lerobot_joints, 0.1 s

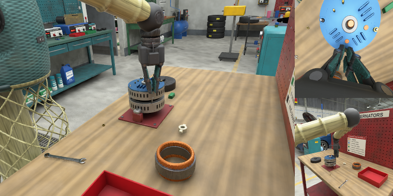R joints 118 46 49 103 -75 -67 -59, 747 -274 150, 0 0 -100, 96 27 0, 9. Torso joints 701. Camera 802 -954 424, -10 90 -42, 100 9 -4
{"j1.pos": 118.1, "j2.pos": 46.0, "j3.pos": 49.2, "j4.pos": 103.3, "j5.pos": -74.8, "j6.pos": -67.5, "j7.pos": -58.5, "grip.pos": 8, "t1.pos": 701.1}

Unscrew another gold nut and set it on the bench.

{"j1.pos": 116.5, "j2.pos": 46.3, "j3.pos": 51.5, "j4.pos": 102.7, "j5.pos": -75.6, "j6.pos": -68.6, "j7.pos": -84.5, "grip.pos": 6, "t1.pos": 701.0}
